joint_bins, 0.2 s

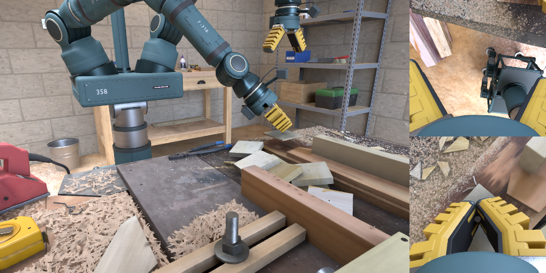R joints -27 80 -2 70 -67 -3 41, 660 245 873, 46 54 -71, 76 -65 -1, 0. L joints 11 26 -6 98 -21 52 -4, 535 359 1051, 0 0 -100, 0 -100 0, 87. Torso joints 154. Camera 1129 -265 1049, -83 48 -30, 50 86 -2

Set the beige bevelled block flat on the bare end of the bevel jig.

124 134 121 124 134 123 128 0 128 128 128 128 128 128 128 254 128
